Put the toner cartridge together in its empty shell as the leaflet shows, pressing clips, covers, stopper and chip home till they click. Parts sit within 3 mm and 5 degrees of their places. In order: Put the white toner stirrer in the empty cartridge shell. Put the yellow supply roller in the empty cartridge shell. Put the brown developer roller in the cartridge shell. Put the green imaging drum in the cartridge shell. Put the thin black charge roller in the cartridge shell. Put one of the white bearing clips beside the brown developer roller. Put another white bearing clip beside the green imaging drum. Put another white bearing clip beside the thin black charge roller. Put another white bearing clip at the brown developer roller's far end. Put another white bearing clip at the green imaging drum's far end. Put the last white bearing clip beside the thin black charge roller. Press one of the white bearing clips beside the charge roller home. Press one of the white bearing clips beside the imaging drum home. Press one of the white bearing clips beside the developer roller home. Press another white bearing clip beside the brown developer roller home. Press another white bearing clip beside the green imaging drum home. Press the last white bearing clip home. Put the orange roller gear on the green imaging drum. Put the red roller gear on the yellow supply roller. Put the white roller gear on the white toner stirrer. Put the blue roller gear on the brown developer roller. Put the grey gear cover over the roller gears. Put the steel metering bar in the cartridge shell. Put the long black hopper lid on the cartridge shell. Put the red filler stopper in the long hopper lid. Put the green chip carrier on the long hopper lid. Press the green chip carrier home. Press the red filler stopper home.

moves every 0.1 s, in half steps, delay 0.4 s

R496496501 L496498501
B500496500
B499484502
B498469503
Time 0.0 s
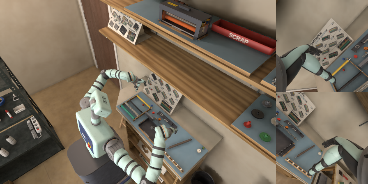C548 R546773388500600500580500560081t513490603i518589604m503590605e507767314 L500776504500600500420500440081t513510603i518411604m503410605e422757529

L507494486 B497457504
B496448505
B496444506
B496445506
B497451505
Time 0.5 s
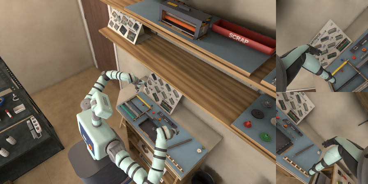C548 R550773383500600499579500561081t513490603i518589604m503590605e511767309 L503776499500600499421500439081t513510603i518411604m503410605e425757523

B497461504
B498475502
R492494505 B500490501
hold
hold
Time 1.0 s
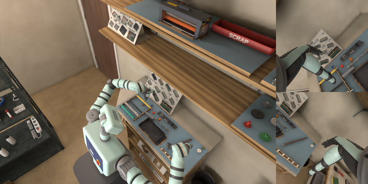C548 R568774360499600500578500563081t513490603i518589604m503590605e529767287 L519775474499600500422500438081t513510603i518411604m503410605e439757500

hold
hold
hold
hold
hold
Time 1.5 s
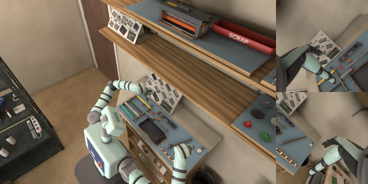C548 R569773359500600499578500563081t513490603i518589604m503590605e533767283 L520776473500600500422500437081t513510603i518411604m503410605e442758495

hold
hold
R496494499 L496494499
R495482496e496484499 L495480496e486460493
R493464495501500498500e491462496 L495462496501500498500e472424483
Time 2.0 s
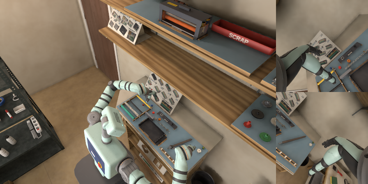C548 R570773358500600500578500563081t513490603i518589604m503590605e533767282 L520775472500600500422500437081t513510603i518411604m503410605e442757494

R493450497e489446496 L493448497e474418479
R492450499e488440498 L492450499e480428480
R496462500e489446496 L497464501e489444483
R501476503e491452495 L502478505e493456489
R505490504499500502500e495468496 L502492505499500502500e496470492
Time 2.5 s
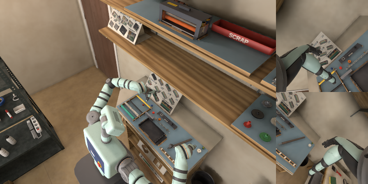C548 R570768357500600500578500563081t513490603i518589604m503590605e532764282 L520770472500600501422500437081t513510603i518411604m503410605e439749493

L499502502e499490497
R497500501 L497502501e500502500
hold
hold
E502501
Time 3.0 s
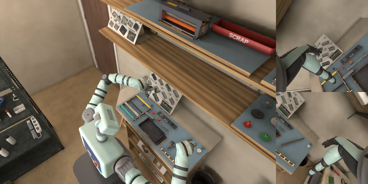C548 R570762358499600500578501563081t513490603i518589604m503590605e529751281 L520764472499600500422500437081t513510603i518411604m503410605e435733489

E518508
E544520
E566530
E570531
E550523
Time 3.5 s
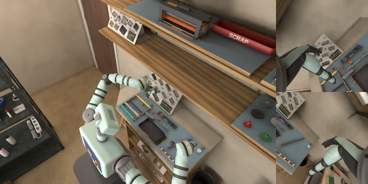C548 R570762358499600500578501563081t513490603i518589604m503590605e530751281 L520764472499600500422500437081t513510603i518411604m503410605e435733489

hold
hold
hold
hold
hold
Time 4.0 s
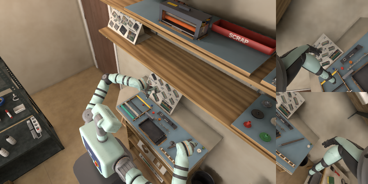C548 R570762358499600500578501563081t513490603i518589604m503590605e530751281 L520764472499600500422500437081t513510603i518411604m503410605e435733489

hold
L489510507t500498501i500502501m500502500
L480526512t500493501i500507501m500508500
L468544520t500489501i500511501m500512500
L456560529t500487500i500512500m500512500
L450572534t500488500i500511500m500512500
L445580536t500488500i500511500m500512500
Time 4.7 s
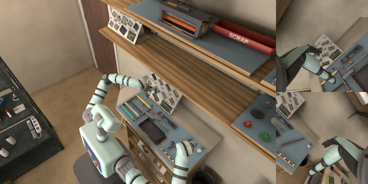C548 R570762358499600500578501563081t513490603i518589604m503590605e530751281 L520765473499600500422500437081t513510603i518411604m503411605e434734489

L444584537t500487500i500512500m500512500
L444584537t500494500i500510500m500507500
L444584537498500499500t500496500i500505500m500505500
L444582537t500497500i500503500m500504500
L444582537i500503500m500502500
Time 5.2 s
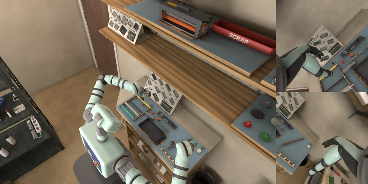C548 R570762358499600500578501563081t513490603i518589604m503590605e530751281 L509783480500600500422500437052t513493605i518428606m503428605e422743497

L444584537t501484497i500512498m500506499
L446584538t500498500i500502500m500501500
L446584538t500501500i500497500
L445582536
L448578533m500499500
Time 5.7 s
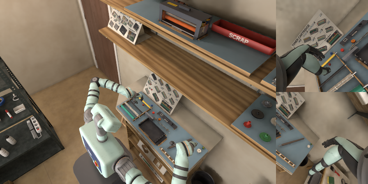C548 R570762358499600500578501563081t513490603i518589604m503590605e530751281 L494806491501600500422500437034t513484605i518438605m504438605e405755502

L455570530t500502500
L461562525
L473546517
L484530510
L492514504
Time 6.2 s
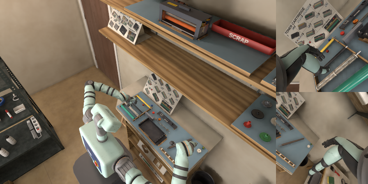C548 R570762358499600500578501563081t513490603i518589604m503590605e530751281 L480830501500600500422500437031t513482604i518439605m503439605e392763501

hold
hold
hold
hold
hold
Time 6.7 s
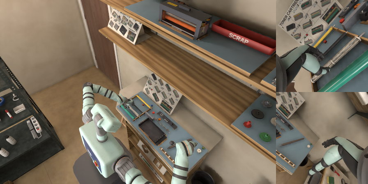C548 R570762358499600500578501563081t513490603i518589604m503590605e530751281 L474842505500600500422500437032t513483604i518438605m503439605e388767501

hold
L498494499
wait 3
L498506499
L498514499
L498518499
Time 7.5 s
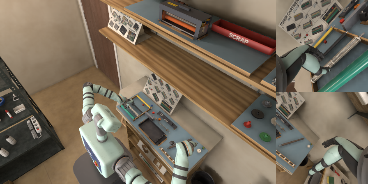C548 R570762358499600500578501563081t513490603i518589604m503590605e530751281 L474841505500600500422500437032t513483604i518438605m503439605e388767501

L500520500
L500518500
L498512499
L498506499e509498502
L498500499502502501500e509494502
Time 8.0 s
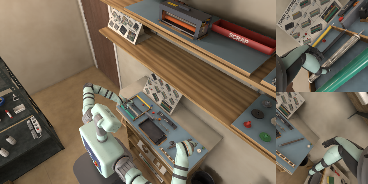C548 R570762358499600500578501563081t513490603i518589604m503590605e530751281 L474845505500600500422500437032t513483604i518438605m503439605e388769501

Le504498501
L498498499500500500500
hold
hold
Lt500497500i500503500m500503500
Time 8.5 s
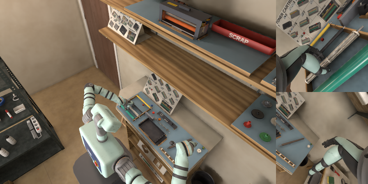C548 R570762358499600500578501563081t513490603i518589604m503590605e530751281 L474848505500600500422500438032t513483604i518438605m503439605e390770501

Lt500495500i500505500m500505500
hold
Lt500496500i500505500m500505500
Lt500497500i500505500m500505500
Lt500497500i500505500m500505500
Lt500496500i500505500m500505500
Li500505500m500505500
Lt500501500i500505500m500505500
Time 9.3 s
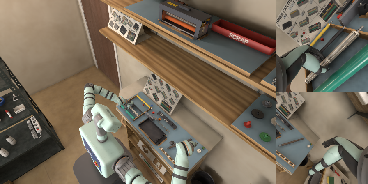C548 R570762358499600500578501563081t513490603i518589604m503590605e530751281 L474848505500600500422500438022t513478604i518443605m504444605e390770501

Lt500499500i500501500m500501500
Lt500492498i500504498m500502498
Lt501485496i499507497m500503498
L498494499t501482494i499509496m500505497
L498480499
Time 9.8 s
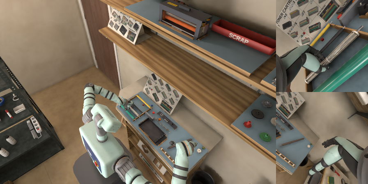C548 R570762358499600500578501563081t513490603i518589604m503590605e530751281 L474848505500600500422500438014t513477605i518450606m503450606e390770501

L500466497501500498500i500510496
L514452483504500495500t502485496m501506498
L533446462508500491500i500511496
L551458443510500488500
L565476429514500483500
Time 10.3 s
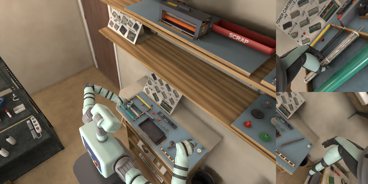C548 R570762358499600500578501563081t513490603i518589604m503590605e530751281 L474846505500600500422500438011t513474604i517450605m503450605e389769501

L572490424515500481500
L573496423514500480500
L571496421514500480500e592560492
L570496420515500481500e596560483
L571498421516500480500e597564473
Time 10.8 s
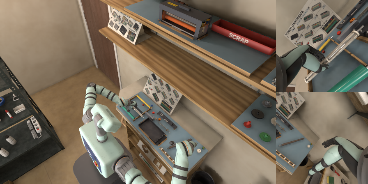C548 R570762358499600500578501563081t513490603i518589604m503590605e530751281 L485836494510599508422512438011t513474604i518450605m504450605e397771502

L570500423516500480500e593566462
L569500424515500481500e586562454
L566502428512500482500e581554447
L557506436511500483500e568546447
L548512446511502486500e555538452
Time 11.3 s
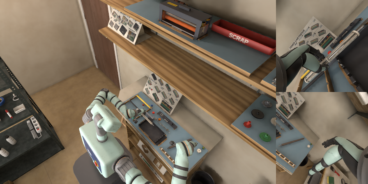C548 R570762358499600500578501563081t513490603i518589604m503590605e530751281 L506836473527594521427534441011t513474604i518451605m504450605e422788499

L532518464509502489500e536526465
L515518481e519514479
L502510494
hold
hold
